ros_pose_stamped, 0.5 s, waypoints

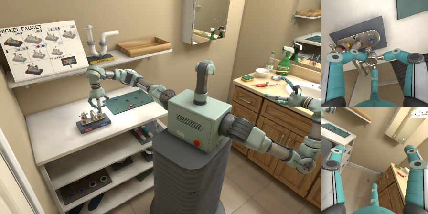R 398 -249 293, 29 95 -9, 95 -30 -4, 142, tips 0 -82 147, 71 41 147, -71 41 147. L -198 589 130, 0 1 -100, 100 -2 0, 38, tips 0 30 132, 23 -13 132, -22 -13 132. Base. Camera -793 -466 861, 63 56 -54, 66 -75 -1
right_pose: {position: {x: 0.3978, y: -0.2492, z: 0.2933}, orientation: {x: -0.601, y: -0.428, z: -0.535, w: 0.411}}
right_gripper: {position: 0.1421}
right_thumb: {thumb_x: 0.0000, thumb_y: -0.0818, thumb_z: 0.1467}
right_index: {index_x: 0.0707, index_y: 0.0408, index_z: 0.1467}
right_middle: {middle_x: -0.0707, middle_y: 0.0408, middle_z: 0.1467}
left_pose: {position: {x: -0.1978, y: 0.5886, z: 0.1300}, orientation: {x: -0.714, y: -0.700, z: -0.001, w: 0.003}}
left_gripper: {position: 0.0382}
left_thumb: {thumb_x: 0.0000, thumb_y: 0.0295, thumb_z: 0.1325}
left_index: {index_x: 0.0229, index_y: -0.0128, index_z: 0.1324}
left_middle: {middle_x: -0.0222, middle_y: -0.0127, middle_z: 0.1319}
base: {forward: 0.0000, left: 0.0000, turn_left: 0.000}

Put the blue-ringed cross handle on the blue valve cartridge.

right_pose: {position: {x: 0.3978, y: -0.2493, z: 0.2933}, orientation: {x: -0.601, y: -0.428, z: -0.535, w: 0.411}}
left_pose: {position: {x: -0.1983, y: 0.5885, z: 0.1229}, orientation: {x: -0.711, y: -0.703, z: 0.000, w: -0.001}}
left_gripper: {position: 0.0232}
left_thumb: {thumb_x: 0.0000, thumb_y: 0.0212, thumb_z: 0.1288}
left_index: {index_x: 0.0096, index_y: -0.0056, index_z: 0.1257}
left_middle: {middle_x: -0.0097, middle_y: -0.0064, middle_z: 0.1255}
